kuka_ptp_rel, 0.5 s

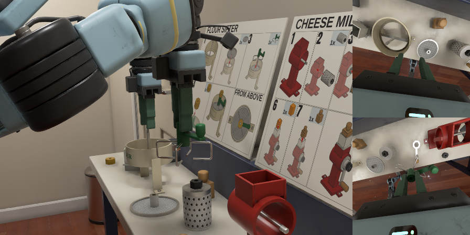R joints 150 60 -96 105 -69 106 -132, 454 -328 241, 0 1 -100, -2 -100 -1, 20. L joints 138 12 -91 88 -71 94 -104, 482 2 182, 0 1 -100, 0 -100 -1, 42. Torso joints 383. Base. Camera 207 -1016 388, 32 93 -19, 94 -33 -5

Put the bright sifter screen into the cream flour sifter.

R: PTP_REL {A1 -0.01, A2 -0.05, A3 -0.01, A4 -0.02, A5 0.00, A6 -0.01, A7 0.02}
R: GRIP(0.0)
L: PTP_REL {A1 -4.82, A2 -12.19, A3 -3.07, A4 -6.09, A5 -3.79, A6 -5.52, A7 4.94}
